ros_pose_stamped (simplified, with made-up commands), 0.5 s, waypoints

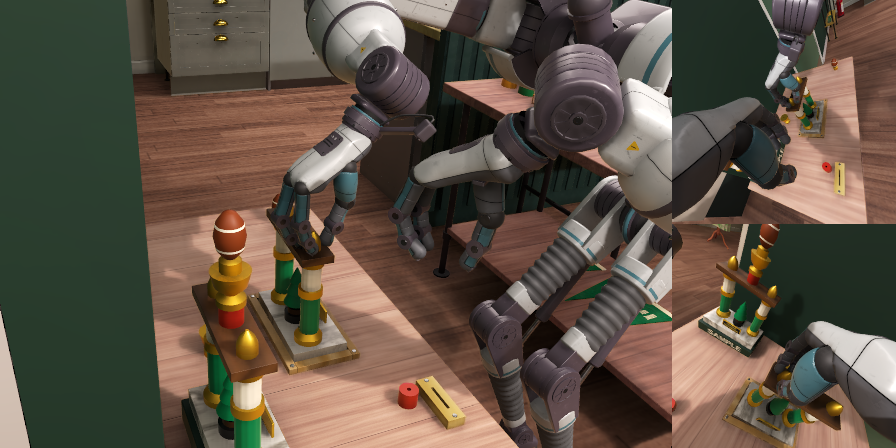R 732 150 212, 0 0 -100, 100 2 0, 13, tips 19 45 152, 35 74 154, 8 83 155. L 656 362 295, 0 0 -100, -57 82 0, 39, tips 22 -28 153, 33 -87 154, 9 -88 154. Base. Camera 1096 944 698, -39 -79 -47, -91 41 6
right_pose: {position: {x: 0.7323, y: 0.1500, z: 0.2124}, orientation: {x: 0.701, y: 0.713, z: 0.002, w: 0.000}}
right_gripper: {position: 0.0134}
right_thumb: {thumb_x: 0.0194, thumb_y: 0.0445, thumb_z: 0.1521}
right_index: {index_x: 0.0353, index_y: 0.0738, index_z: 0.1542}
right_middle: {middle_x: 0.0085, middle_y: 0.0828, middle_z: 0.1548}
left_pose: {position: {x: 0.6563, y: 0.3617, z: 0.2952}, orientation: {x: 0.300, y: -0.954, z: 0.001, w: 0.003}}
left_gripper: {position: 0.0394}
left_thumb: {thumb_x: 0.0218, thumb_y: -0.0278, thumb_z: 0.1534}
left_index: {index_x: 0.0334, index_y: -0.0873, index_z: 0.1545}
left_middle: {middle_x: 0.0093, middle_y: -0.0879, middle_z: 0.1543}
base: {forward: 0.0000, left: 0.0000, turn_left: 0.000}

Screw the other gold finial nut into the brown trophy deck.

right_pose: {position: {x: 0.7328, y: 0.1470, z: 0.2114}, orientation: {x: 0.704, y: 0.711, z: 0.001, w: 0.000}}
right_gripper: {position: 0.0217}
right_thumb: {thumb_x: 0.0199, thumb_y: 0.0399, thumb_z: 0.1523}
right_index: {index_x: 0.0345, index_y: 0.0788, index_z: 0.1536}
right_middle: {middle_x: 0.0083, middle_y: 0.0874, middle_z: 0.1548}
left_pose: {position: {x: 0.6565, y: 0.3612, z: 0.2951}, orientation: {x: 0.300, y: -0.954, z: 0.001, w: 0.003}}
left_gripper: {position: 0.0393}
left_thumb: {thumb_x: 0.0217, thumb_y: -0.0277, thumb_z: 0.1534}
left_middle: {middle_x: 0.0092, middle_y: -0.0875, middle_z: 0.1542}
base: {forward: 0.0002, left: 0.0000, turn_left: 0.000}
